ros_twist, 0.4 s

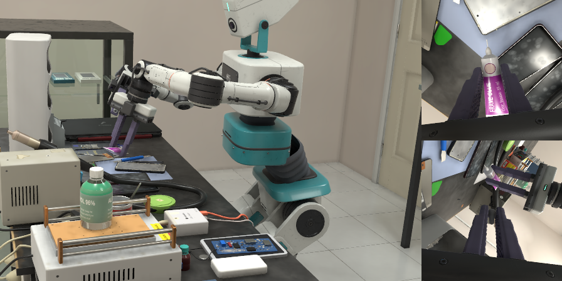R 505 -91 168, 20 94 -28, -38 34 86, 13. L 515 114 88, 32 -3 -95, -79 54 -28, 30. Base. Camera 663 1941 646, -23 -94 -27, -97 22 5

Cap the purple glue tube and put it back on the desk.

right_twist: {linear: {x: 0.024, y: 0.102, z: -0.020}, angular: {x: -0.02, y: 0.00, z: -0.02}}
right_gripper: {position: 0.009}
left_twist: {linear: {x: 0.063, y: -0.019, z: 0.054}, angular: {x: -1.14, y: 0.63, z: 0.45}}
left_gripper: {position: 0.029}
cmd_vel: {linear: {x: 0.000, y: 0.000}, angular: {z: 0.000}}
